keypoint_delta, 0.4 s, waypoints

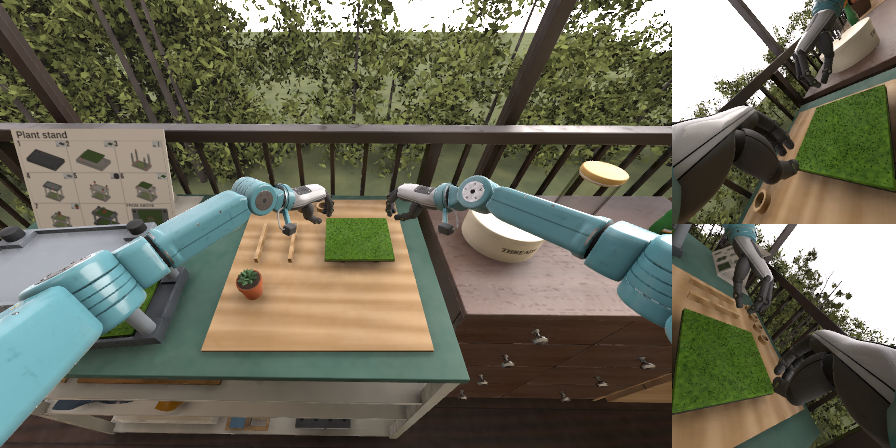R 162 457 514, -25 94 24, -67 -34 66, 3, tips 16 42 120, 23 60 124, 6 61 123. L -37 459 513, 24 94 23, -66 34 -67, 16, tips 15 -33 123, 24 -63 125, 6 -63 125. Base. Head 0 44. Camera 557, 0 69 72, 100 0 0

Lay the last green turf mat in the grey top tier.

R499514504513507488488494513t499486504i501505501m500504502 L500514504495501497504497505t500504501i500498501m500498501 B500500500
